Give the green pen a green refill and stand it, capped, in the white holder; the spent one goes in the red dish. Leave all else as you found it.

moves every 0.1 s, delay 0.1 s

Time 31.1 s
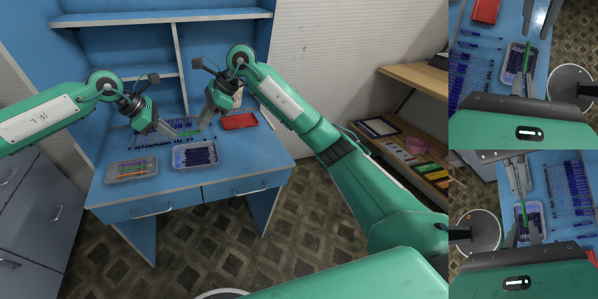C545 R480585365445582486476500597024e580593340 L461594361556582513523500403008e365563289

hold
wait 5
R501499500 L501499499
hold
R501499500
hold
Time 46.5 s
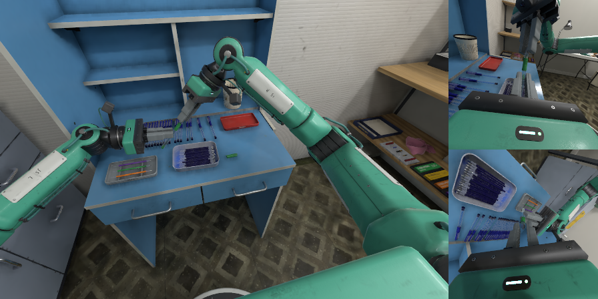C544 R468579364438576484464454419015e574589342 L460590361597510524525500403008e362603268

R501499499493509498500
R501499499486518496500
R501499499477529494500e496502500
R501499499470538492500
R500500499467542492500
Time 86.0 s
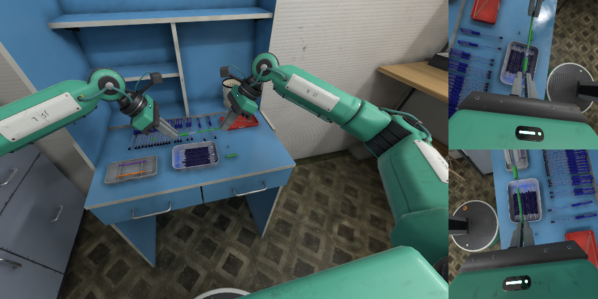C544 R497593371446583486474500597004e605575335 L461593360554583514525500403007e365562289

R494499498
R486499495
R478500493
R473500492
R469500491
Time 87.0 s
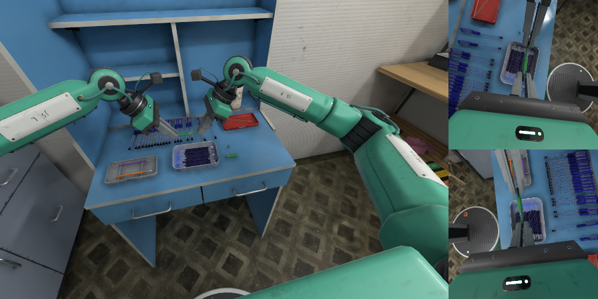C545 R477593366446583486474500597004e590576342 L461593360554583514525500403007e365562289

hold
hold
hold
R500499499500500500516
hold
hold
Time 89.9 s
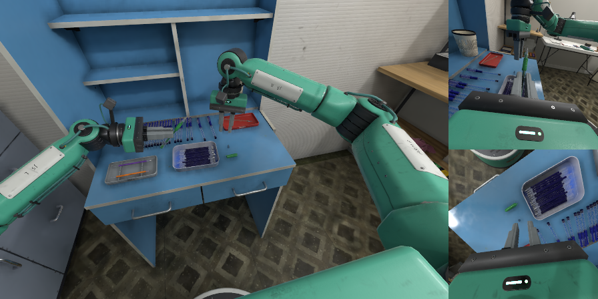C545 R500601378492599490400492506020e587568344 L460590360596515524524500403007e360599269

R507511506507479495500 L501498499
R506519504506484497500 L501499499500500500500
R504525502504490498500
R502525501502495499500
R501519500
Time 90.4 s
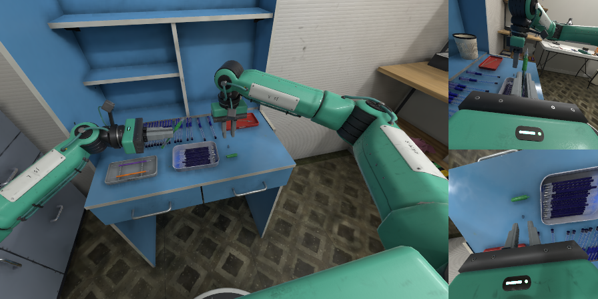C544 R502610380500600500403500476020e587569343 L460590360596511524524500403007e361602269

R501511499
hold
hold
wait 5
R500505499
R500512499
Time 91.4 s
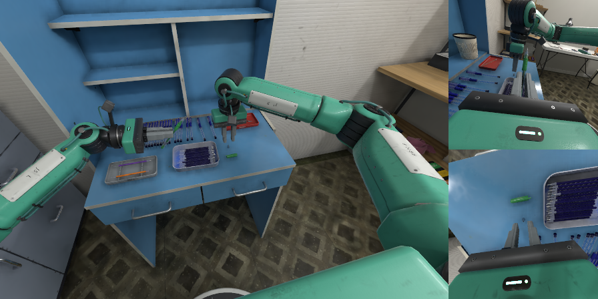C544 R503615380500600500403500476020e588572343 L460590360596512524524500403007e361602269

R500516499
R500515499
R500513499
R500510499
hold
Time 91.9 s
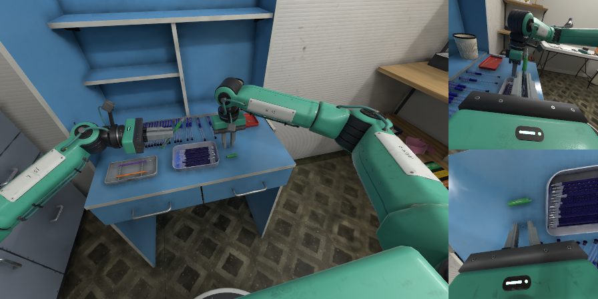C545 R502622380500600500403500476020e588575342 L460590360596512524524500403007e361602269

hold
hold
hold
R501499500500500500480
hold
hold
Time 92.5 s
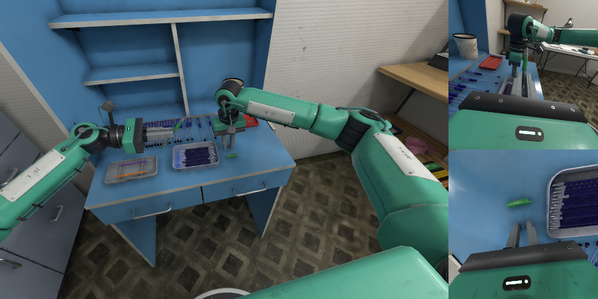C544 R502623380500600500403500476008e588576342 L460590360596512524524500403007e361602269

hold
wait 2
R500490499
R500479499
R498465498500501501500
R496455496498503503500
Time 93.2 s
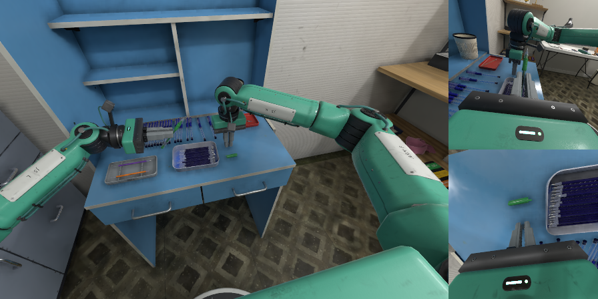C545 R502618380500600500403500476007e588572343 L460590360596512524524500403007e361602269

R488448491495508509500
R481446486491513515500
R476449483489516519500
R475453482488517521500
R474455482488518522500e506501498
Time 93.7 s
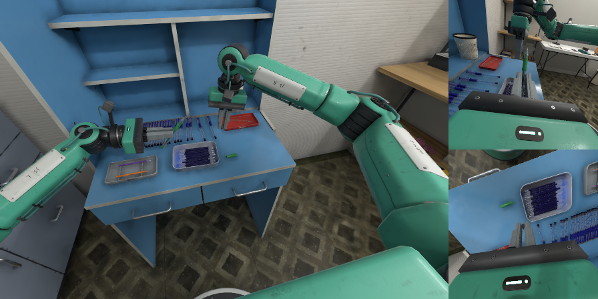C544 R494592375476597490403476497007e588568343 L460590360596512524524500403007e361602269

R474456483488518521500
R475459484489516519500
R475466485490514518500
R475482488493510513500
R473497490496506508500
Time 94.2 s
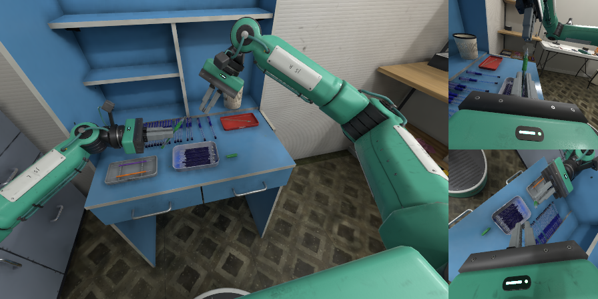C544 R482573368444581484418449528007e590569343 L460590360596512524524500403007e361602269

R475508491498503503500
R481512493
R487511495
R492509497
hold
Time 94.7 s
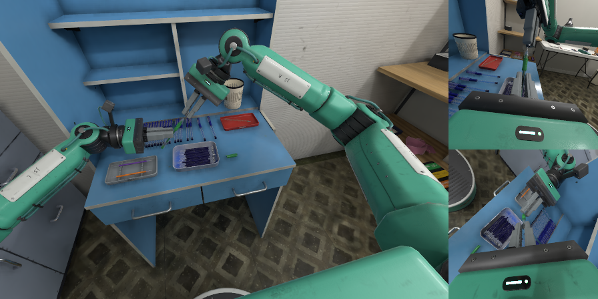C544 R471575364438577484424445535007e585572344 L460590360596512524524500403007e361602269

hold
R500499499
hold
hold
R501499499
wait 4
R501499500
hold
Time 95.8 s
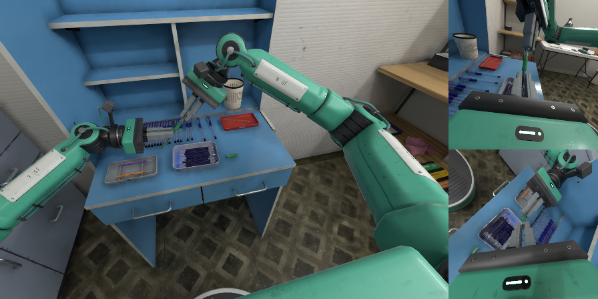C544 R470577364438577484424445535007e584573344 L460590360596512524524500403007e361602269

hold
hold
R499500499
R498501499
R497502499
R497502499501499501500
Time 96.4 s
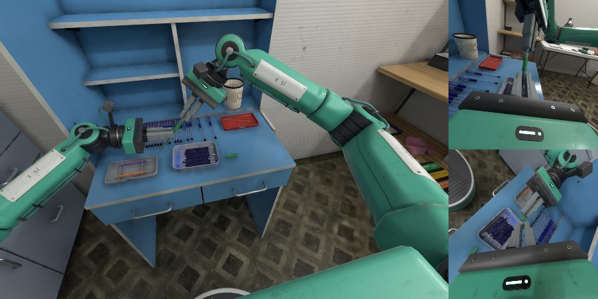C544 R469578364438577484424445535007e583573344 L460590360596512524524500403007e361602269

R498501498504495502500
R499500498508490502500
R500499498513484503500
R500499499516480504500
R500500499518477505500
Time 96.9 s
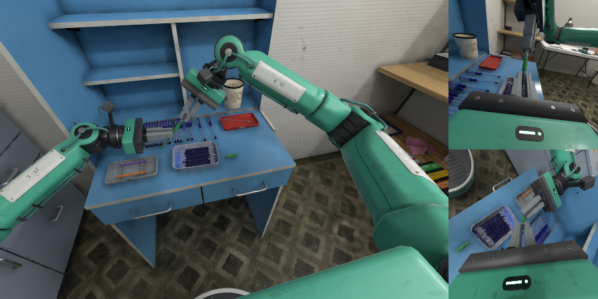C544 R469578364438577484422438508007e583575344 L460590360596512524524500403007e361602268

R500500499519477505500
R500501499519477505500
R501501499519477505500
R501501499518477504500
R501500499518477504500
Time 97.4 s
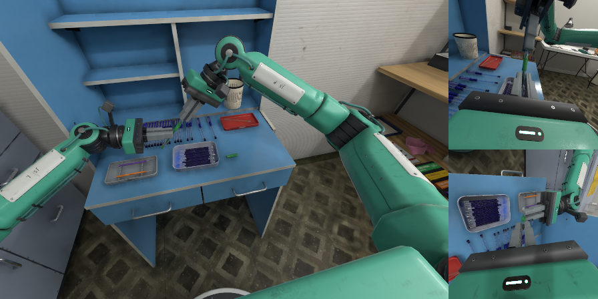C544 R469578364437576485435438456007e582576344 L460590360596512524524500403007e361602268

R500500499518477504500
R500500500518478505500
R500500499515481504500
R500500499511486503500
R499500499506493501500
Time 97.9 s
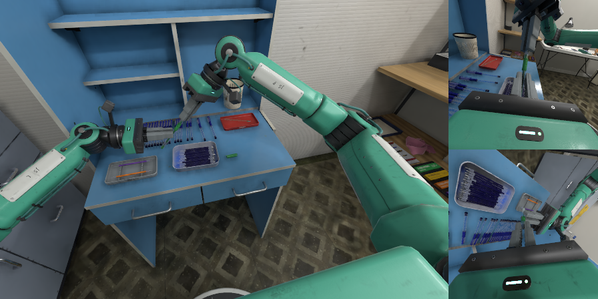C544 R469578364437576484461452421007e581578344 L460590360596512524524500403007e361602269

hold
hold
R500500499500500500500
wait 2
R500500499493509498500
R499499499485519496500
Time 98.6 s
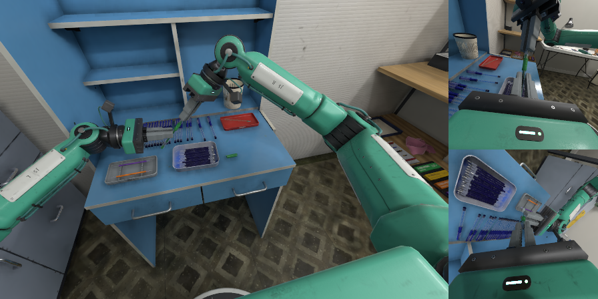C544 R469578364438577484463453420007e581577344 L460590360596512524525500403007e361602268

R499499499476530494500
R499499499470538493500
R500499499467543492500
R501499499466543491500
R501499499466543491500
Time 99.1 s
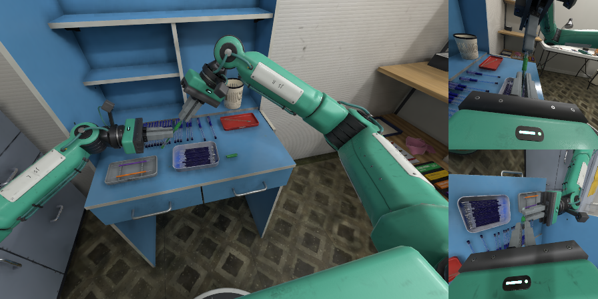C545 R468578364438577484427436476007e582576344 L460590360596511524525500403007e361602268

R501500499466543492500e505493500
R502500499467543492500
R502500499466543492500
R501500500466542491500
R501500500466543491500
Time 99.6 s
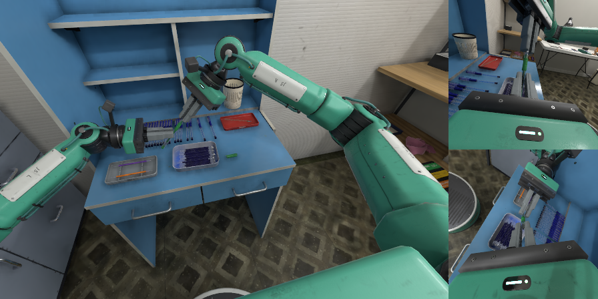C544 R469578364437576484442467574007e584572344 L461590360596512524524500403007e361602269

R501500500466543491500
R501499500466543491500
R501499500466543491500
R500499499467543491500
R500499499467543491500
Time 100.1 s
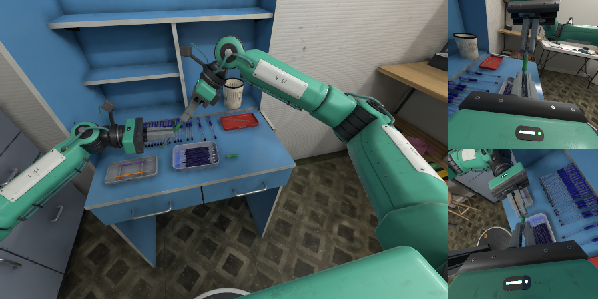C544 R468578364437576484512530595007e586569344 L461590360596512524525500403007e361602269

R500499499466543491500
R501499499466543491500
R501499499466543491500e503489500
R501499499466543491500
R501499499466543491500
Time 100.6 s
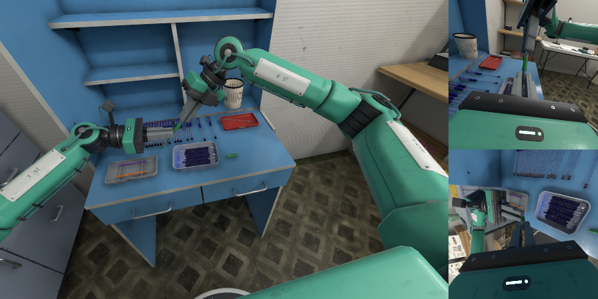C544 R468578364438576484571564528007e587563344 L460590360596512524524500403007e361602269

R501499499466543491500
R501499499466543491500
R500499499466543491500
R500499499466543491500
R500500499466542491500
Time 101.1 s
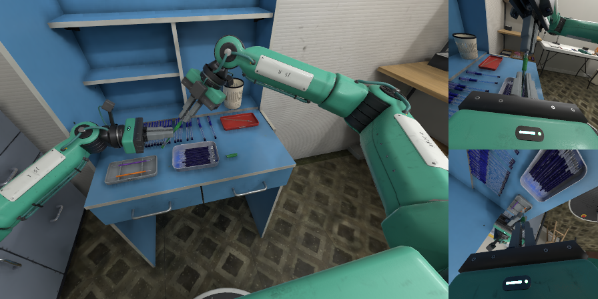C544 R468578364438577484565540436007e589558344 L460589360596512524524500403007e361602269

R501499499467542492500
R501499499473534493500
R501499499480525495500
R500499500489514497500
hold
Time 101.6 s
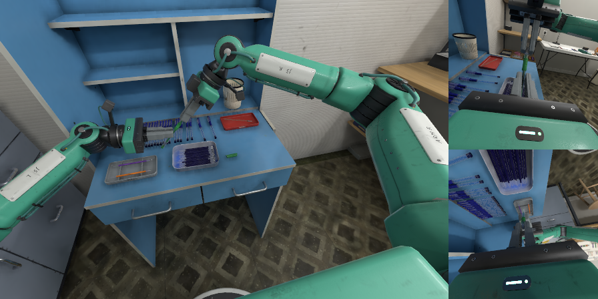C544 R468578364437576484519495402007e589555343 L460590360596512524524500403007e361602269

hold
hold
R501499499500500500510
R501499499500500500508
hold
